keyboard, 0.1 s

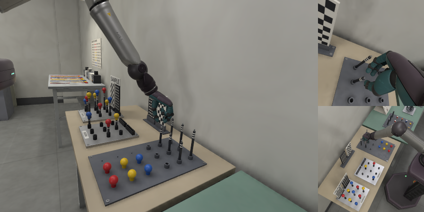R 28 251 666, -1 100 -1, 97 1 22, 17, tips 15 31 124, 24 63 126, 6 63 125, -10 40 65, -22 39 59. Base. Camera 1208, 2 27 96, 100 -8 0

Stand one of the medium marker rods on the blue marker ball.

> f1
